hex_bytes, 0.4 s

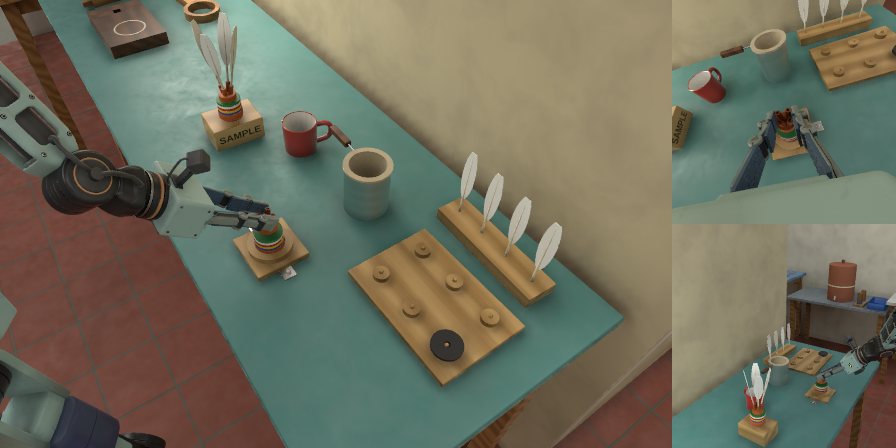R -125 593 536, 65 65 40, 53 0 -85, 25. Base. Camera 693, 0 75 66, 100 0 0

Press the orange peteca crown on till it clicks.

7717FB86E7F67E27F8FFF800800800
